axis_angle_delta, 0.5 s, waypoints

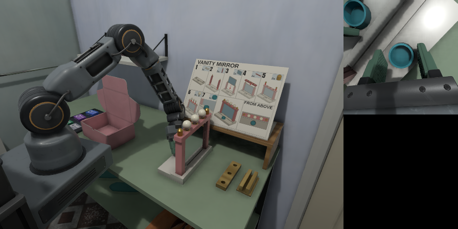R 375 -291 44, -46 -36 -81, -62 79 0, 55. Base. Camera -261 -525 523, 83 36 -42, 39 -92 -1

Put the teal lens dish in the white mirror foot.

position: 0.3 1.1 2.6; rotation: 0.53 0.00 -0.85 0.2
base: 0.0 0.0 0.0
